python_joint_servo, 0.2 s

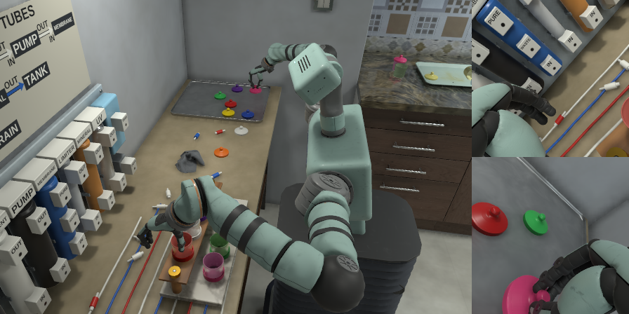R joints 98 117 -117 66 153 -47 -25, 388 -733 932, 0 0 -100, 97 -25 0, 5, tips 13 28 104, 20 46 105, 6 46 105. L joints 121 120 -92 123 116 -77 50, 438 398 1063, 0 0 -100, -100 4 0, 64, tips 13 -1 105, 20 -77 105, 5 -78 105. Torso joints 179. Base. Camera 176 934 1727, 15 -80 -59, -98 -18 0
right.servo_j([1.707, 2.037, -2.035, 1.152, 2.678, -0.825, -0.434])
right.gripper.move(0.005)
right.move_thumb(0.013, 0.028, 0.104)
right.move_index(0.020, 0.046, 0.105)
right.move_middle(0.006, 0.046, 0.105)
left.servo_j([2.109, 2.088, -1.610, 2.140, 2.029, -1.345, 0.867])
left.gripper.move(0.064)
left.move_thumb(0.013, -0.001, 0.105)
left.move_index(0.020, -0.077, 0.105)
left.move_middle(0.005, -0.078, 0.105)
torso.move(0.179)
base.move(0.000, 0.000, 0.000)

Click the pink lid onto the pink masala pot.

right.servo_j([1.713, 2.051, -1.972, 1.139, 2.631, -0.895, -0.370])
right.gripper.move(0.000)
right.move_thumb(0.015, 0.044, 0.098)
right.move_index(0.018, 0.038, 0.102)
right.move_middle(0.005, 0.039, 0.102)
left.servo_j([2.109, 2.087, -1.610, 2.139, 2.029, -1.344, 0.867])
